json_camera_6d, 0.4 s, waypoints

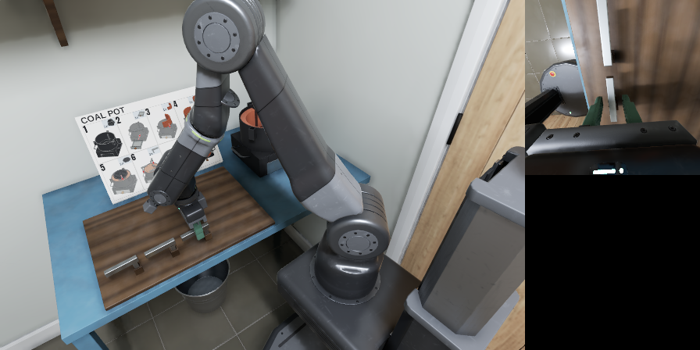R -184 154 861, 8 76 65, -55 -51 66, 35. Base. Camera 1473, -3 -78 -62
{"arm": {"position": [-0.184, 0.154, 0.861], "rotation": [-0.833, 0.410, -0.371, -0.547, -0.510, 0.664], "gripper": 0.035}, "base": [0.000, 0.000, 0.000]}

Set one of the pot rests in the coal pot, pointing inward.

{"arm": {"position": [-0.184, 0.154, 0.861], "rotation": [-0.833, 0.410, -0.372, -0.547, -0.511, 0.663], "gripper": 0.000}, "base": [0.000, 0.000, 0.000]}
